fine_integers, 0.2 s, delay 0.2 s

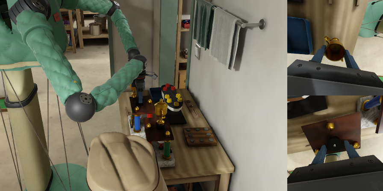R 588 -181 211, 1 1 -100, 10 -100 -1, 59. L 561 212 115, 0 0 -100, -100 5 0, 59. Base. Camera 549 -1619 980, 4 88 -46, 100 -4 0
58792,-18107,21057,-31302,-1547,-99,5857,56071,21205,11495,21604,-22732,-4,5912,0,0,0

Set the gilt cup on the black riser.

58227,-23436,24159,-31315,-1549,-75,5857,55955,15867,18198,25533,-18226,40,4915,1,2,1
